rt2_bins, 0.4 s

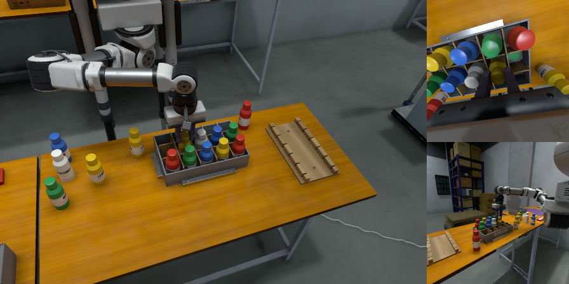R 614 65 115, 0 0 -100, -1 -100 0, 28. Base. Camera 1255 -124 824, -62 28 -73, 34 94 6

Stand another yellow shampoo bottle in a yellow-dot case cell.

0 128 128 126 128 128 128 162 128 128 128
